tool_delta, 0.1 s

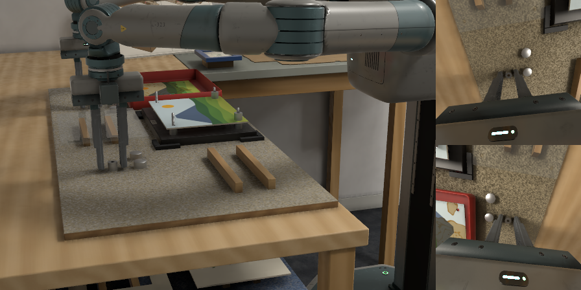R -329 421 1657, 0 100 0, -97 0 -26, 31. L -207 422 1201, 0 100 0, 97 0 26, 31. Base. Camera 452, 0 31 95, 100 1 0

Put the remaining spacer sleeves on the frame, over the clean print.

R499500502500500500500 L500500502500500500500 B500500500
